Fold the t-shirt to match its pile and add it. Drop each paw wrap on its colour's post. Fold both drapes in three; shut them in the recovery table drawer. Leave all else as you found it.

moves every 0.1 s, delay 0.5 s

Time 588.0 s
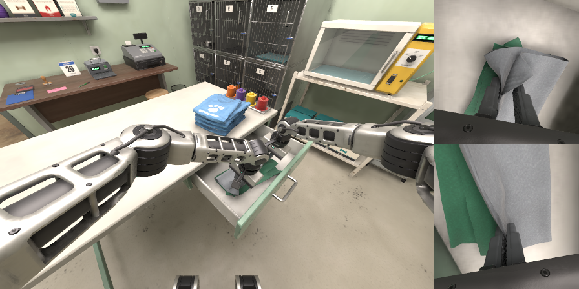C543 R560631363488598513434482573004e593547295 L524631331488598513434482573020e468551301 E500543

R509495490 L509495490
R504494495 L504493494e500494502
R502491497501500501500e508490498 L501491497501500501500e501491503
R501489498502500502500 L500489499502500502500
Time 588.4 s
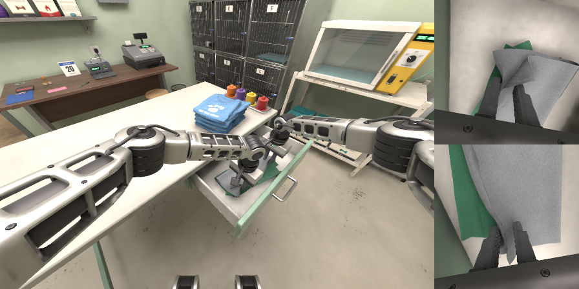C543 R562630360497600503433496574021e590546297 L527630328497600503433496574020e465552302 E500543

R500486499503500502500 L500486499503500503500
R500484499503500503500 L501484499503500503500
R500481499503500503500 L500482498503500502500
R500481499502500503500 L500481499503500502500
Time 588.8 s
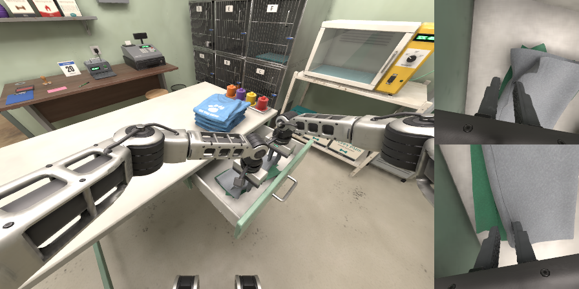C543 R565627356501600499433502574021e592544297 L530627324501600499433501574020e465552302 E500543

R499484500502500502500 L499484500502500502500
R500489500 L500488500501500502500
R500494500 L500494500
R500498500
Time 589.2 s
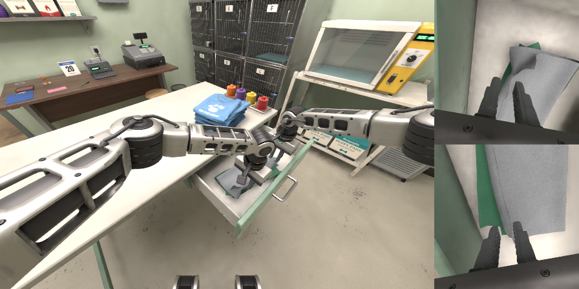C543 R566621356497600503433496574021e597539295 L530621324497600503433496574020e465547303 E500543

L500500500
hold
R500499499500500500516 L499500501500500500480
R500494499501500501500 L495500504501500501500
